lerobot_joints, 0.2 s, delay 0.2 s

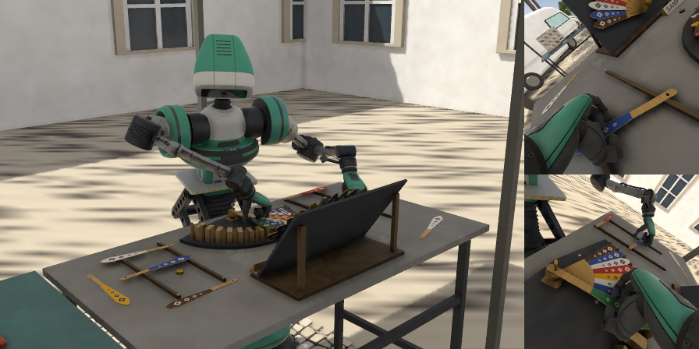R joints -62 143 56 100 144 -52 -68, 424 -53 39, -16 -2 -99, -23 97 1, 8, tips 18 30 106, 18 62 108, 6 43 69, -10 41 61, -21 40 55. L joints -25 47 33 130 61 -66 7, 395 355 6, -1 -13 -99, -99 12 -1, 18, tips 17 -24 106, 17 -69 108, 6 -44 74, -10 -40 65, -21 -39 60. Torso joints 204. Base. Camera 2121 -895 757, -85 44 -28, 46 89 -1
{"right_j1.pos": -61.9, "right_j2.pos": 142.7, "right_j3.pos": 55.5, "right_j4.pos": 100.0, "right_j5.pos": 144.4, "right_j6.pos": -51.7, "right_j7.pos": -67.9, "right_grip.pos": 8, "right_thumb_x.pos": 17.8, "right_thumb_y.pos": 29.5, "right_thumb_z.pos": 106.3, "right_index_x.pos": 17.8, "right_index_y.pos": 62.1, "right_index_z.pos": 107.9, "right_middle_x.pos": 6.5, "right_middle_y.pos": 43.2, "right_middle_z.pos": 68.7, "right_ring_x.pos": -9.7, "right_ring_y.pos": 41.1, "right_ring_z.pos": 60.9, "right_little_x.pos": -21.3, "right_little_y.pos": 40.4, "right_little_z.pos": 55.0, "left_j1.pos": -25.0, "left_j2.pos": 47.5, "left_j3.pos": 32.9, "left_j4.pos": 130.1, "left_j5.pos": 60.8, "left_j6.pos": -65.8, "left_j7.pos": 6.9, "left_grip.pos": 18, "left_thumb_x.pos": 16.7, "left_thumb_y.pos": -24.0, "left_thumb_z.pos": 106.4, "left_index_x.pos": 16.9, "left_index_y.pos": -69.4, "left_index_z.pos": 108.0, "left_middle_x.pos": 6.3, "left_middle_y.pos": -43.7, "left_middle_z.pos": 73.8, "left_ring_x.pos": -9.5, "left_ring_y.pos": -40.0, "left_ring_z.pos": 65.5, "left_little_x.pos": -21.3, "left_little_y.pos": -39.0, "left_little_z.pos": 59.6, "t1.pos": 204.5, "forward.pos": 0.0, "left.pos": 0.0, "turn_left.pos": 0.0}

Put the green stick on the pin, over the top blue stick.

{"right_j1.pos": -62.1, "right_j2.pos": 142.8, "right_j3.pos": 55.5, "right_j4.pos": 99.9, "right_j5.pos": 144.3, "right_j6.pos": -51.6, "right_j7.pos": -68.0, "right_grip.pos": 8, "right_thumb_x.pos": 17.2, "right_thumb_y.pos": 29.0, "right_thumb_z.pos": 106.3, "right_index_x.pos": 17.8, "right_index_y.pos": 62.1, "right_index_z.pos": 107.9, "right_middle_x.pos": 6.4, "right_middle_y.pos": 43.2, "right_middle_z.pos": 68.6, "right_ring_x.pos": -9.8, "right_ring_y.pos": 41.3, "right_ring_z.pos": 60.7, "right_little_x.pos": -21.0, "right_little_y.pos": 40.4, "right_little_z.pos": 54.9, "left_j1.pos": -25.0, "left_j2.pos": 47.5, "left_j3.pos": 32.9, "left_j4.pos": 130.1, "left_j5.pos": 60.8, "left_j6.pos": -65.9, "left_j7.pos": 7.0, "left_grip.pos": 10, "left_thumb_x.pos": 17.8, "left_thumb_y.pos": -29.0, "left_thumb_z.pos": 106.4, "left_index_x.pos": 17.9, "left_index_y.pos": -64.4, "left_index_z.pos": 108.0, "left_middle_x.pos": 6.3, "left_middle_y.pos": -43.1, "left_middle_z.pos": 73.9, "left_ring_x.pos": -9.6, "left_ring_y.pos": -40.0, "left_ring_z.pos": 65.5, "left_little_x.pos": -21.5, "left_little_y.pos": -39.2, "left_little_z.pos": 59.3, "t1.pos": 204.5, "forward.pos": 0.1, "left.pos": -0.1, "turn_left.pos": 0.0}
